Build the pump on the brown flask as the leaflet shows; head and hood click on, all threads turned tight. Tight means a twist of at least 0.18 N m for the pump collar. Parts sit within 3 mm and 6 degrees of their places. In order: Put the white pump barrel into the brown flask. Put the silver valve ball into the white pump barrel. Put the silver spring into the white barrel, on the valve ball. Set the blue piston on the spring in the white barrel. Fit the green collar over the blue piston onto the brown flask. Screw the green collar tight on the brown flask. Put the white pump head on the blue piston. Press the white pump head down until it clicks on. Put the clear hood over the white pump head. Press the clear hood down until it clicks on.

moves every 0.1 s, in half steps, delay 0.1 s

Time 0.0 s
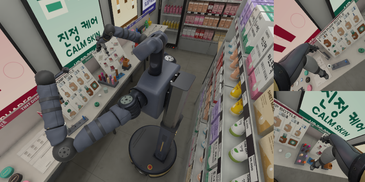C547 R426639486500600500417500556096t515488623i521606624m504606625r487607622l472604602e507628513 L380642371500600500583500444096t515512623i521394624m504394625r487393622l472396602e422643297

hold
B500500503
B501500513
B502500526
L500500496 B503500539
R498500495 B504500550
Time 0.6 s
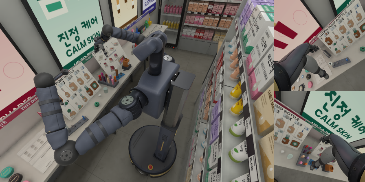C547 R421639481500600500415500552096t515488623i521606624m504606625r487607622l472604602e502628512 L381642364500600500586500448096t515512623i521394624m504394625r487393622l472396602e425643294

R498500495 B505500560
L501500498 B505500567
L501500498 B505500572
R501498498 B506500576
B506500578
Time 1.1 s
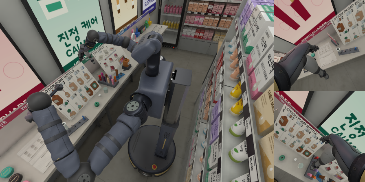C547 R400640453500600500405500530096t515488623i521606624m504606625r487607622l472604602e472628503 L388642329500600500595500470096t515512623i521394624m504394625r487393622l472396602e447643273

B506500577
B506500574
B506500569
B505500561
R501500503 B504500551
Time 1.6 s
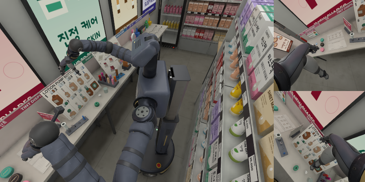C547 R384639416500600500400500503096t515488623i521606624m504606625r487607622l472604602e439628483 L406642293500600500600500497096t515512623i521394624m504394625r487393622l472396602e478643255

B503500541
B502500529
R500500504 L499498504 B501500516
R500500506 L498500506
L498500506
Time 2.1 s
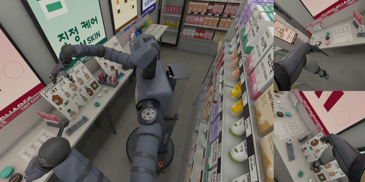C547 R381639399500600500400500492096t515488623i521606624m504606625r487607622l472604602e426628471 L417642280500600500600500508096t515512623i521394624m504394625r487393622l472396602e496643250

hold
hold
hold
hold
Rr500499500
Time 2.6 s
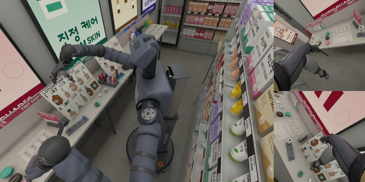C547 R381639400500600500400500492096t515488623i521606624m504606625r487607622l472604602e426628471 L417642281500600500600500508096t515512623i521394624m504394625r487393622l472396602e495643250

Ri501500500m501500500r500482501l500495503
Ri502500500r501452490l503467506
Ri502500500m502500500r502438461l507440489
Rr502457450l507443460
Rl502472455
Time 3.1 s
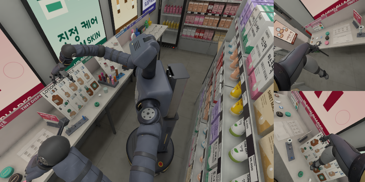C547 R380639400500600500400500492096t515488623i523605624m506606625r489546597l477554601e426628471 L417642281500600500600500508096t515512623i521394624m504394625r487393622l472396602e495643250

Rr501498481
Rl500503491
R500498500t500503501i500494501m500497500r500500495l501500496
R500482500500498500500t500511501i500485501m500488500
R499468497500494500500t500512501i501486501m500488500e505470498
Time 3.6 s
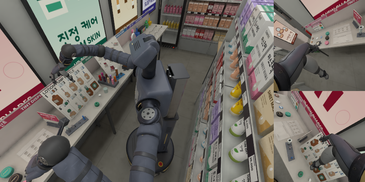C547 R380639400500600500400500492096t515489624i523601625m506604625r490540567l479540561e426628471 L417642281500600500600500508096t515512623i521394624m504394625r487393622l472396602e495643250

R493492474500488500500t500513500i501489500m500488500e502476490
R484530447500482500500t500511500i500489500m500488500e492502476
R478566434500480500500t500513500i500489500m500488500
R476582433500482500500t500506500i500496500m500489500
R477588436500484500500t500504500i500496500m500495500
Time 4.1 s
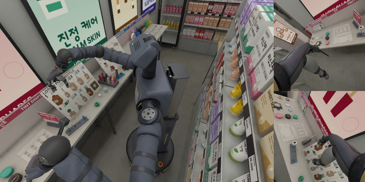C547 R377645389500600501402500478057t515510624i524581626m506584625r490540566l479539560e425626466 L417642281500600500600500508096t515512623i521394624m504394625r487393622l472396602e495643250

R479586437499484502500t500503500m500496500
R479586437497484501500t500504500
R479586435498484499500t500502500i500498500l500500499
R479588435500484500500t500511499i500494499m500494499r500500498l500500498
R479588437499486502500t500501500i500501500m501500500r501500500l500500499
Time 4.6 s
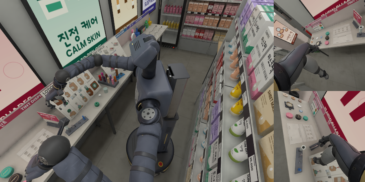C547 R371668372501600500407501464048t515514624i524577626m506578625r490540566l479539560e421638456 L417642281500600500600500508096t515512623i521394624m504394625r487393622l472396602e495643250

R483586449499488502500i500502500m500502500r500500501
R488580464499490502500m500503500r500500501l500500501
R492564480m500501500
R496542492
R501520498
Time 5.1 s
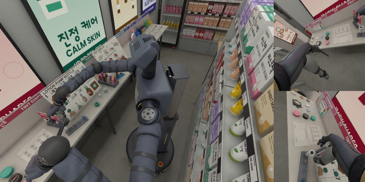C547 R367689361500600501410500456048t515515624i524578625m506578625r490540566l478539560e420648446 L417642281500600500600500508096t515512623i521394624m504394625r487393622l472396602e495643250

hold
hold
hold
hold
R497518503498498499500t500501500i500499500
R495536502t500506500i500497500m500498500r500500499l501500499
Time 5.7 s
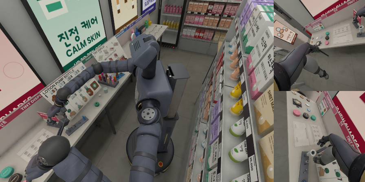C547 R367690361500600500410500456048t515515624i524578625m506578625r490540566l478539560e420649446 L417642281500600500600500508096t515512623i521394624m504394625r487393622l472396602e495643250

R495550502501498498500t500504500m500497500r499500500l501500500e504530500
R497550501500498500500m500498500r500500499e504530500
R499538502t500507499i500496499m500496499r500500498l500500499e504524501
R499524502t500504500i500495500m500495500r501500500l500500501
R500510500t500504500i500495500r500500501l500500501
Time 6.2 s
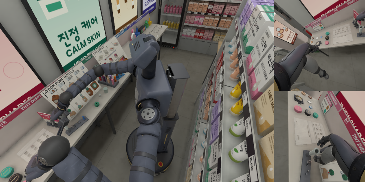C547 R366701362500600500411500454039t515521624i524575625m506575625r490540565l479539559e421656447 L416642281500600500600500508096t515512623i521394624m504394625r487393622l472396602e495643250

Rt500503500i500496500m500496500l500500501
R500500500500502500500t500503500i500495500m500496500
Rt500503500i500496500m500496500
Rt500501500i500498500m500496500
R502498501500502500500t500499500i500501500m500496500
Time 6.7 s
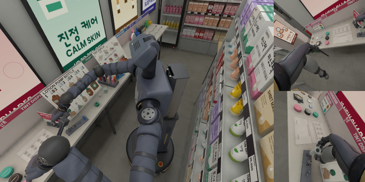C547 R366703362500600500411500455028t515525624i524568625m506568625r490540566l478539560e422657447 L417642281500600500600500508096t515512623i521394624m504394625r487393622l472396602e495643250

Rm500496500
R500500500m500495500
Rt500504499i500498499m500500499l500500499
Rt500507498i499496499m500500499r500500497l501500497
R500496500t500506499i500497500
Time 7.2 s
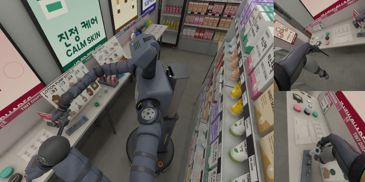C547 R366703362500600500410500456027t515524624i524568625m506563625r490540566l478539560e422656447 L417642281500600500600500508096t515512623i521394624m504394625r487393622l472396602e495643250

R500482500r500500497l501500497
R500466500i500497499m500498499r500500497l500500498
R502452501t501506499i499496499m500497499r500500497l500500498
R502444505500502500500r500500497l500501498
R506430517500510500500r500501498l501501498
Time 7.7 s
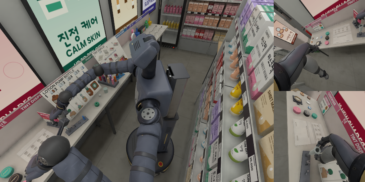C547 R366696362500600500410500456025t515526624i524567625m506564624r490540561l479539556e421653447 L417642281500600500600500508096t515512623i521394624m504394625r487393622l472396602e495643250

R516426536501518498500t501507499r500501498l500501498
R528438562501522498500i500496499r500501498l500501498
R539456583500522500500t501508499i500495499
R544466595500520500500t501509498i499494499m500497499r500501498l500501498
R543468597501520498500e519496582
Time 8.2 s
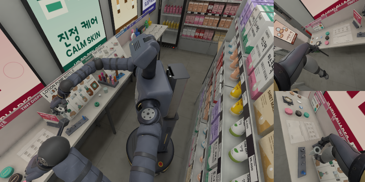C547 R372680373500600500405500470024t515527624i524567625m506564624r490541558l479541553e421645457 L417642281500600500600500508096t515512623i521394624m504394625r487393622l472396602e495643250

R544470595501520498500t501510497i499493498m500496499e521494574
R544472593501520498500t501510498r499501499
R546472594501520498500
R545474596501520498500
R545478598503520499500
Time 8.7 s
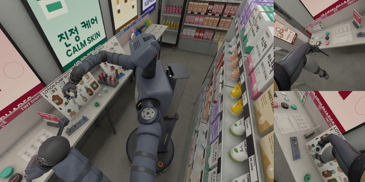C547 R384672399500600499401500488019t515529624i524566625m507561624r490542556l478542551e428642479 L417642281500600500600500508096t515512623i521394624m504394625r487393622l472396602e496642250

R545480598503520499500
R545482598501520498500i499494499m500498500r500501499
R547484598501520498500
R547488598501520498500
R547490598501522498500t501507499i499493499m500498500
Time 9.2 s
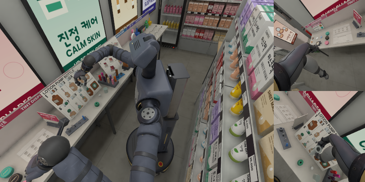C547 R396667424500600500400500507015t515531624i524564625m507559624r490543556l478542551e441640499 L417642281500600500600500508096t515512623i521394624m504394625r487393622l472396602e496642250

R545492598501522498500
R545492598500522500500
R545494598500522500500t501509497i499493498
R547496597503522499500
R547498598503520499500
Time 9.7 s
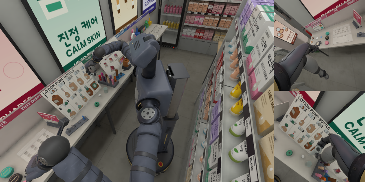C547 R409664451500600499404500527015t515531624i524564625m507559624r490543556l478542551e463639516 L417642281500600500600500508096t515512623i521394624m504394625r487393622l472396602e496642250

R545500598501520498500
R545500598500522500500
R545500598500522500500
R545498598501522498500t502508498m499498499e614500515
R547498598501522498500e609504504
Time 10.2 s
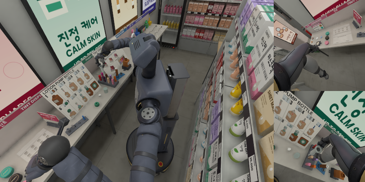C547 R421664477500600500411500545014t514532624i524563625m507559624r490543556l478542551e494638525 L417642281500600500600500508096t515512623i521394624m504394625r487393622l472396602e496642250

R545498596502522501500e608502496
R545500596502522501500e606500490
R547500597500520500500e598504483
R547498598500518500500e587508479
R547500598501518498500
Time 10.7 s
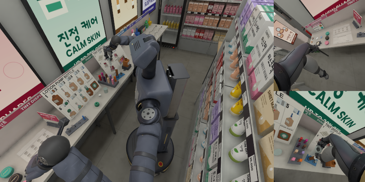C547 R434664503500600500422500562014t515532624i524563625m506558624r490543556l478542551e523639523 L417642281500600500600500508096t515512623i521394624m504394625r487393622l472396602e495643250

R545500598503520499500
R545500598502520501500
R545498598502520501500e548508480
R547498597500520500500
R545500596500520500500
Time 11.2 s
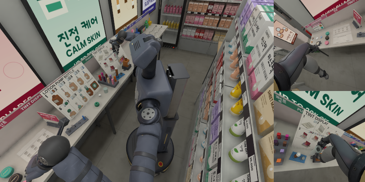C547 R446664529500600500434500575014t515532624i524563625m506558624r490543556l478542551e540640517 L417642281500600500600500508096t515512623i521394624m504394625r487393622l472396602e495643250

R545500598502520501500e524504488
R545500596503522499500
R542506588500520500500
R535514577500518500500
R522522549
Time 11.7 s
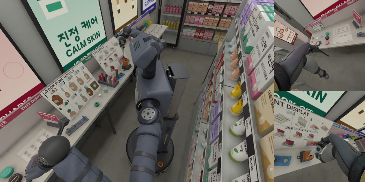C547 R459664554500600500449500586014t515532624i524563625m506558624r490543556l478542551e546640514 L417642281500600500600500508096t515512623i521394624m504394625r487393622l472396602e495643250

R509524521e508508496
R502516505e504508500
Re500506500
hold
hold
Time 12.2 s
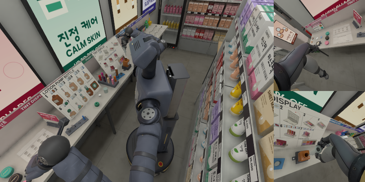C547 R462669561500600500453500588014t515532624i524563625m506558624r490543556l478542551e547641513 L417642281500600500600500508096t515512623i521394624m504394625r487393622l472396602e495643250

Rt502507499i499492498
hold
hold
hold
R504512500502500507500
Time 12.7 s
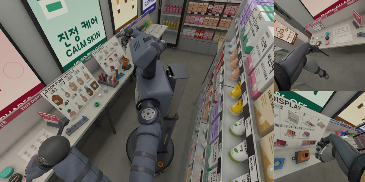C547 R462669561500600500453500588014t515531624i524563625m506557623r490543556l478542551e547641513 L417642281500600500600500508096t515512623i521394624m504394625r487393622l472396602e495643250

R507528498501500513500
R509548499501502513500
R506560500500502511500e524530481
R502566501500500506500e516528487
R500562500e510520491
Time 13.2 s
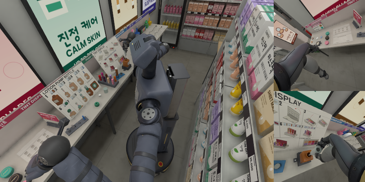C547 R463680561491600501454495588014t515531624i524563625m506557623r490543556l478542551e552646509 L417642281500600500600500508096t515512623i521394624m504394625r487393622l472396602e495643250

R500548500e504514495
R500534500
R500530500
R502532501
R500536500
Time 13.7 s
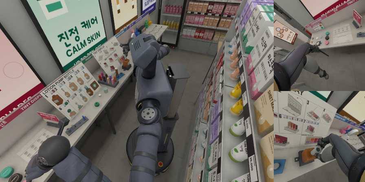C547 R463691561491600501453495588014t515531624i524563625m506557623r490543556l478542551e554650508 L417642281500600500600500508096t515512623i521394624m504394625r487393622l472396602e495643250

R500538500
R500530500e501512498
R500518500t502506498i499494498e501512498
R500508500t501502500i500498500
R500504500t500499500i500501500m500501500
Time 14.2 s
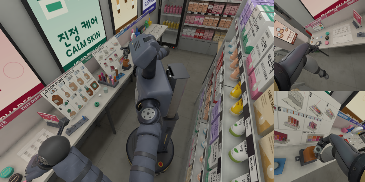C547 R463699561491600501453495588015t515531624i524563625m506557623r490543556l478542551e554652507 L417642281500600500600500508096t515512623i521394624m504394625r487393622l472396602e495643250

R500504500t500498500i500502500m500503500
Rt500501500i500500499m500501500
R500504500t500499500i500501500m500502500
R500504500t500496500i500504500m500505501
R500506500t500493500i500506500m500512502r500498504l500499504
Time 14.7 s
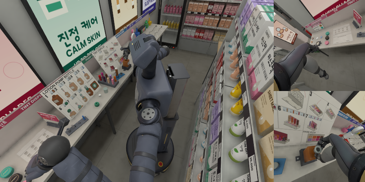C547 R463699561490600501454495588018t515529624i524565625m506559623r490543556l478542551e554652507 L417642281500600500600500508096t515512623i521394624m504394625r487393622l472396602e495643250

R500508500t500495500i500503500r500499504l500499503
Rt500496500i499503500m501516503r500497505l501497504
R501508503m501516504r500499505l501498503
Rt500499500m501515504r500499505l501499503
Rm500500501r500501503
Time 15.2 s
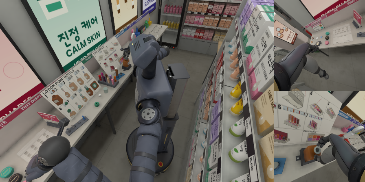C547 R463701561491600501454495588037t515522624i523571625m506577626r490540562l479539556e554652507 L417642281500600500600500508096t515512623i521394624m504394625r487393622l472396602e495643250

Rm500494499r500500502l500500502
Rm500493499r500500502
Rl500500502
hold
Rt501496500i500504500m500503500
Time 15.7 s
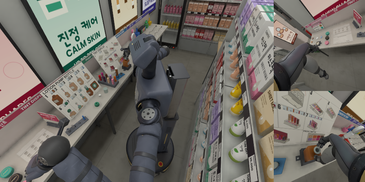C547 R463701561491600501453495588035t514522624i523571625m506572625r490540566l478539559e554652507 L417642281500600500600500508096t515512623i521394624m504394625r487393622l472396602e495643250

hold
R500500500500502500500t500497500m500503500
Rt500499500
hold
R500500500500502500500
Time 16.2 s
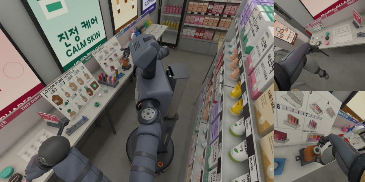C547 R463701561491600501454495589042t515518624i523575625m506575625r490540566l478539560e554652507 L417642281500600500600500508096t515512623i521394624m504394625r487393622l472396602e495643250

R500494500
R499484497
R499472497
R500460500e499492502
R500460500e499494502
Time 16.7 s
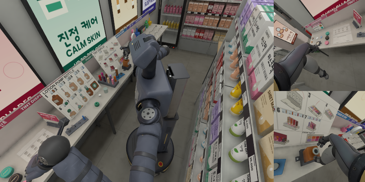C547 R463697561491600501455495589042t515518624i523575625m506575625r490540566l478539560e554651507 L417642281500600500600500508096t515512623i521394624m504394625r487393622l472396602e495643250

R500470500e499494502
R500482500e500498500
R500492500
hold
hold
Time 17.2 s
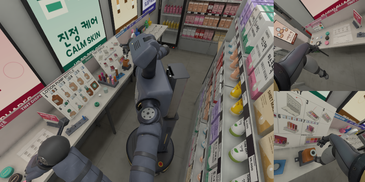C547 R463691561491600501455495589042t515518624i523575625m506575625r490540566l478539560e553650508 L417642281500600500600500508096t515512623i521394624m504394625r487393622l472396602e495642250

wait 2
Rt500499500i500502500m500499500
Rt500493501i499509502m499490495
Rt500482501i496520501m498477480
Rt500475499i494525498m499471461
Rt500477498i493520497m501481457
Rm501493473
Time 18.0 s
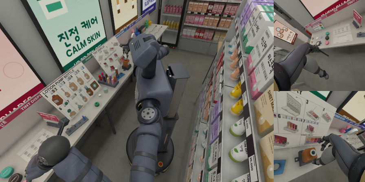C547 R463691561491600501455495589056t515502626i520595626m505551603r490540566l478539560e553650508 L417642281500600500600500508096t515512623i521394624m504394625r487393622l472396602e495642250

Rm501499489
Rm500500497
Rm500500498
hold
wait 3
R502480501t500511502i500487502
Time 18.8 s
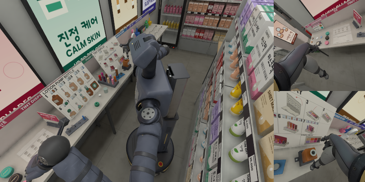C547 R463691561491600501455495589072t515488623i515606624m506544574r490540566l478539560e553650508 L417642281500600500600500508096t515512623i521394624m504394625r487393622l472396602e495642250

R500462496500498500500t500516501i500482498
R485462465501496498500t500514499i500485496
R470476431501496496500t500509494i500488486e491494507
R461494411501496496500t500509488i501489485e488498510
R456510405t501511485i501490489e477500515
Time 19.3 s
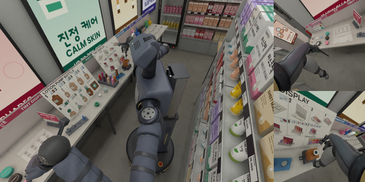C547 R459684551492600502453495588041t515506621i515582615m506544574r490540566l478539560e553648509 L417642281500600500600500508096t515512623i521394624m504394625r487393622l472396602e495642250

R455518402499496497500t501511488i501490496e473496520
R453518403499496497500t501512493i501491499e458496527
R453518403499496497500t501509497i502490499e448496532
R453516403501496498500t501511499i501495500e438492535
R453518403i501496500e424490538
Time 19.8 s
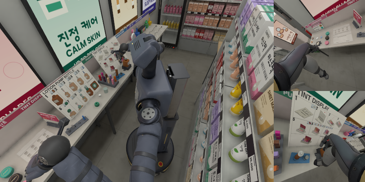C547 R446688525494600502450495586016t517524606i518566608m506544574r490540566l478539560e544647515 L417642281500600500600500508096t515512623i521394624m504394625r487393622l472396602e495643250

R450518405499496497500t500501500i500499500e409488539
R447518408499496497500t500497499i501494498m500500499r500500499l501500499e389490535
R444518409501498498500t500498500i500499500m501500500r500500499l501500500e375486532
R446518405500496496500t500501500i500498500m501500500e364486522
R447516401500496496500t501508498i501494498m500500498r500500498l500501499e356488508
